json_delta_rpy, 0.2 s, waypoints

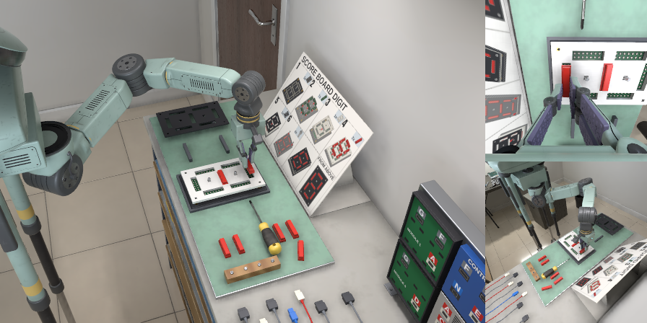R 745 -8 85, 0 0 -100, -100 1 0, 11. Base. Camera 333 -1082 1115, 26 69 -67, 94 -34 0

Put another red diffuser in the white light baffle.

{"arm": {"position": {"x": -0.1, "y": -0.8, "z": -9.9}, "rotation": {"roll": -0.2, "pitch": 0.0, "yaw": 0.0}, "grip": 0.07}, "base": {"forward": -0.1, "left": 0.0, "turn_left": 0.0}}
